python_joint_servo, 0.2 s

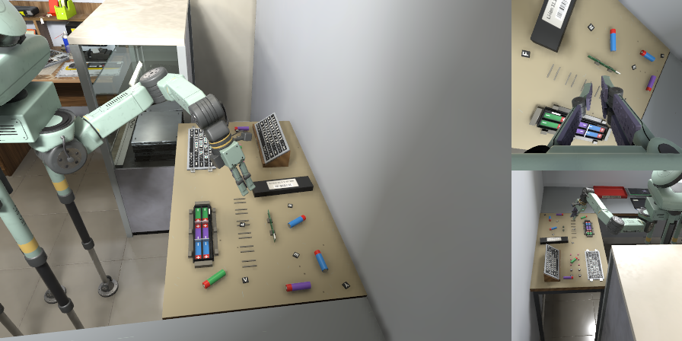R joints -42 107 75 107 88 82 -98, 761 -147 944, 41 -14 -90, 42 -85 32, 14. Torso joints 561. Base. Camera 675 -835 1554, 13 77 -62, 99 -12 6
arm.servo_j([-0.739, 1.876, 1.301, 1.863, 1.533, 1.436, -1.708])
arm.gripper.move(0.014)
torso.move(0.561)
base.move(0.000, 0.000, 0.000)

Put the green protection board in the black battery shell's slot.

arm.servo_j([-0.647, 1.855, 1.369, 1.717, 1.509, 1.446, -1.944])
